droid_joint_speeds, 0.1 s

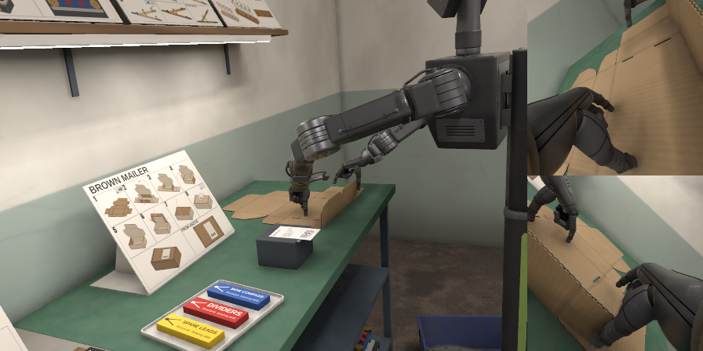R joints 56 57 -92 118 4 -47 82, 486 -153 47, 24 12 -96, 93 24 27, 52, tips 13 -5 105, 12 83 105, 5 37 62, -8 34 55, -18 33 50. L joints 73 32 -104 83 74 -30 5, 549 59 13, 0 1 -100, -60 80 1, 48, tips 11 1 104, 13 -83 104, 5 -36 62, -8 -34 56, -18 -33 50. Torso joints 740. Base. Camera -210 1387 517, 55 -80 -24, -83 -54 -9

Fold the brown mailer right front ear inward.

[0.21, -0.19, -0.07, -0.36, 0.34, 0.29, -0.07, 0.36, 0.000, 0.000, 0.000, 0.000, 0.000, 0.000, 0.000, 0.000, 0.000, 0.000, 0.000, 0.000, 0.000, 0.000, 0.000, 0.00, 0.00, 0.00, 0.00, 0.00, 0.00, 0.00, 0.59, 0.000, 0.000, 0.000, 0.000, 0.000, 0.000, 0.000, 0.000, 0.000, 0.000, 0.000, 0.000, 0.000, 0.000, 0.000, 0.000, 0.000, 0.000, 0.00]
